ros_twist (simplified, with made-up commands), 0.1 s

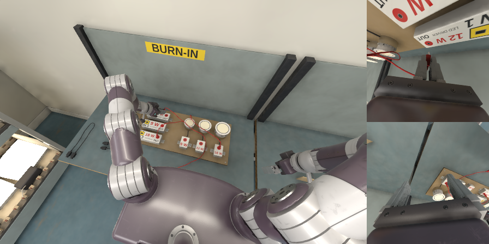R 284 -323 263, 17 12 -98, -58 82 0, 94. L 551 303 106, 53 -46 -71, 65 76 -1, 12. Base. Camera 11 20 893, 52 14 -84, 25 -97 0

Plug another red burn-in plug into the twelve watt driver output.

right_twist: {linear: {x: -0.003, y: -0.002, z: 0.000}, angular: {x: 0.00, y: 0.00, z: 0.00}}
right_gripper: {position: 0.094}
left_twist: {linear: {x: -0.004, y: -0.001, z: -0.006}, angular: {x: 0.00, y: 0.00, z: 0.00}}
left_gripper: {position: 0.000}
cmd_vel: {linear: {x: 0.000, y: 0.000}, angular: {z: 0.00}}
